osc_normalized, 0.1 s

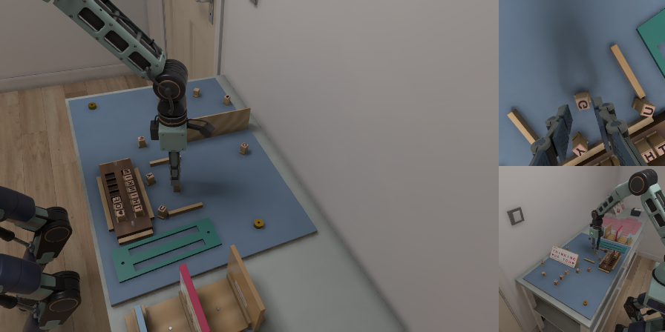R 515 -155 75, -1 0 -100, -31 -95 1, 31. Base. Camera 351 -778 781, 37 59 -72, 90 -42 11

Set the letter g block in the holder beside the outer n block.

[-0.006, -0.001, -0.056, 0.000, 0.000, -0.013, 0.55, 0.000, 0.000, 0.000]
